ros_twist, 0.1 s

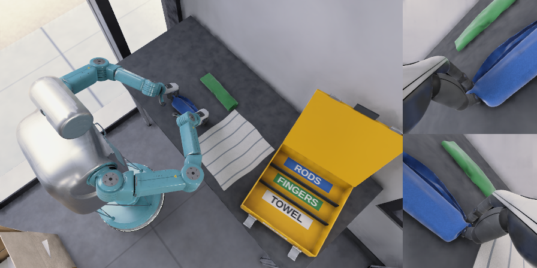R 582 -121 16, 0 0 -100, 99 12 0, 0, tips 16 39 124, 22 52 126, 4 44 123. L 561 93 16, 1 0 -100, -100 -7 -1, 0, tips 17 -36 125, 21 -52 126, 2 -47 124. Base. Camera 230 -642 1339, 21 33 -92, 77 -63 -4

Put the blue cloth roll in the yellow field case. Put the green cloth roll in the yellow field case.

right_twist: {linear: {x: 0.000, y: 0.000, z: 0.019}, angular: {x: 0.00, y: 0.00, z: 0.00}}
right_gripper: {position: 0.000}
right_thumb: {thumb_x: 0.000, thumb_y: 0.000, thumb_z: 0.000}
right_index: {index_x: 0.000, index_y: 0.000, index_z: 0.000}
right_middle: {middle_x: 0.000, middle_y: 0.000, middle_z: 0.000}
left_twist: {linear: {x: 0.000, y: 0.000, z: 0.019}, angular: {x: 0.00, y: 0.00, z: 0.00}}
left_gripper: {position: 0.000}
left_thumb: {thumb_x: 0.000, thumb_y: 0.000, thumb_z: 0.000}
left_index: {index_x: 0.000, index_y: 0.000, index_z: 0.000}
left_middle: {middle_x: 0.000, middle_y: 0.000, middle_z: 0.000}
cmd_vel: {linear: {x: 0.000, y: 0.000}, angular: {z: 0.00}}
